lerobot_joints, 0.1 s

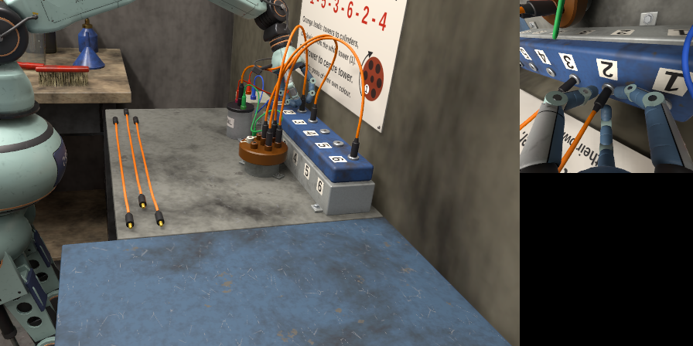R joints -14 60 48 -37 64 -28, 728 48 145, 26 -47 -84, 57 78 -26, 28, tips 0 -22 146, 18 11 146, -20 11 146. Torso joints 322. Base. Camera 192 -1217 552, 30 86 -42, 95 -29 8
{"j1.pos": -14.1, "j2.pos": 60.2, "j3.pos": 48.1, "j4.pos": -36.5, "j5.pos": 63.8, "j6.pos": -28.5, "grip.pos": 20, "thumb_x.pos": 0.0, "thumb_y.pos": -22.4, "thumb_z.pos": 145.9, "index_x.pos": 18.3, "index_y.pos": 10.8, "index_z.pos": 145.5, "middle_x.pos": -19.5, "middle_y.pos": 11.1, "middle_z.pos": 146.2, "t1.pos": 322.0, "forward.pos": 0.0, "left.pos": 0.0, "turn_left.pos": 0.0}

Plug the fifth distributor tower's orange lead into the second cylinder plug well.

{"j1.pos": -14.2, "j2.pos": 59.8, "j3.pos": 48.7, "j4.pos": -36.8, "j5.pos": 63.5, "j6.pos": -28.1, "grip.pos": 21, "thumb_x.pos": 0.0, "thumb_y.pos": -22.6, "thumb_z.pos": 146.1, "index_x.pos": 20.0, "index_y.pos": 11.0, "index_z.pos": 146.6, "middle_x.pos": -20.2, "middle_y.pos": 11.7, "middle_z.pos": 147.0, "t1.pos": 322.0, "forward.pos": -0.1, "left.pos": 0.0, "turn_left.pos": 0.0}
